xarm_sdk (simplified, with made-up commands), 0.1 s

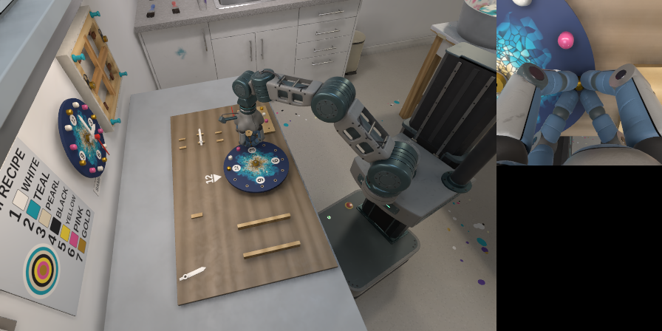R 444 -374 67, 0 0 -100, -89 -46 0, 11, tips 0 -15 156, 16 0 158, 0 15 157, -15 0 157. Base. Camera 786 300 839, -27 -57 -77, -87 50 -6
arm.set_servo_cartesian([444.1, -374.0, 67.5, 179.9, 0.0, -62.7])
arm.set_gripper_position(58)
arm.move_thumb(0.0, -15.2, 156.3)
arm.move_index(15.6, 0.0, 157.6)
arm.move_middle(0.0, 14.7, 157.1)
arm.move_ring(-14.9, 0.0, 156.8)
base.move(0.0, 0.0, 0.0)

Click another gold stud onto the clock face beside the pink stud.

arm.set_servo_cartesian([423.3, -388.9, 87.6, 179.8, 0.0, -62.8])
arm.set_gripper_position(109)
arm.move_thumb(0.0, -20.0, 156.4)
arm.move_index(20.7, 0.0, 157.6)
arm.move_middle(0.0, 20.4, 157.1)
arm.move_ring(-20.1, 0.0, 156.8)
